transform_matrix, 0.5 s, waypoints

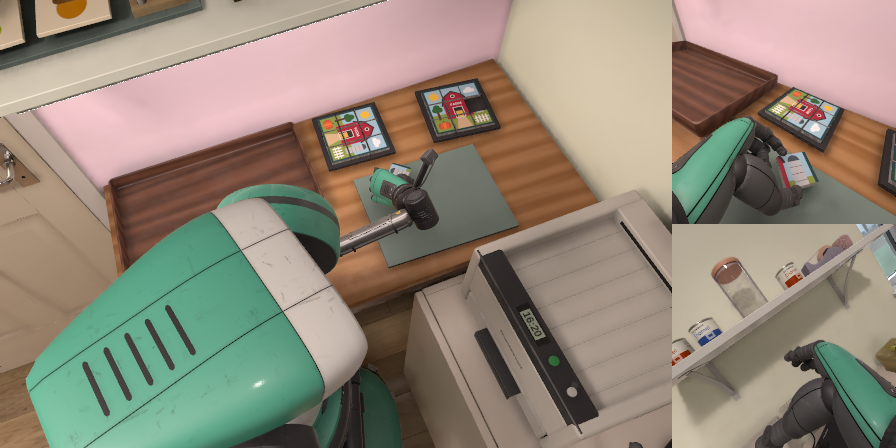R 517 -149 379, 60 79 -15, 79 -56 26, 96, tips 15 -12 123, 21 106 124, 4 106 125, -13 107 122, -28 104 102. L 245 529 61, 30 62 -73, 90 -44 0, 27, tips 15 -17 124, 15 -74 125, 7 -44 64, -10 -41 57, -22 -41 52. Base. Camera 152 -181 1096, -4 50 -87, 100 -4 -7
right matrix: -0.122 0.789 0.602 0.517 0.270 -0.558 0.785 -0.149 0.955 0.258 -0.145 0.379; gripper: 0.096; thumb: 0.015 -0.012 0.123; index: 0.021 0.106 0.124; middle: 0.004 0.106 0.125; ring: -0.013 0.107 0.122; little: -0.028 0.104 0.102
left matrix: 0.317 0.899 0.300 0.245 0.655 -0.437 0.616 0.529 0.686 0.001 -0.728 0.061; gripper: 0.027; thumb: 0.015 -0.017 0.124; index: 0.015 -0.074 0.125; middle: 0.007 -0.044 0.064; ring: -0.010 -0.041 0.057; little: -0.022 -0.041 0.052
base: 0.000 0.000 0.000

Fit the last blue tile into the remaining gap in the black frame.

right matrix: -0.117 0.790 0.602 0.518 0.270 -0.558 0.785 -0.148 0.956 0.255 -0.148 0.378
left matrix: 0.565 0.696 0.442 0.325 0.549 -0.718 0.428 0.617 0.616 0.000 -0.788 0.064; gripper: 0.012; thumb: 0.016 -0.030 0.122; index: 0.016 -0.061 0.123; middle: 0.007 -0.044 0.063; ring: -0.010 -0.043 0.056; little: -0.022 -0.042 0.050
